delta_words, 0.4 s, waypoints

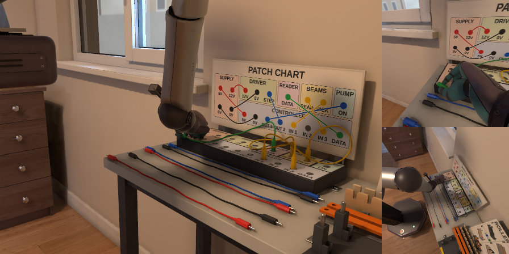R -18 287 1027, -27 73 62, 72 -28 64, 1, tips 18 35 125, 16 59 126, 6 44 68, -10 41 61, -21 40 55. Base. Camera 332, 0 25 97, 100 -1 0

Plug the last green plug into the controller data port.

R right 8 up 9 near 10 cw 3 tipright 4 close 1t499509497i502488496m500499500r500500500l500500501
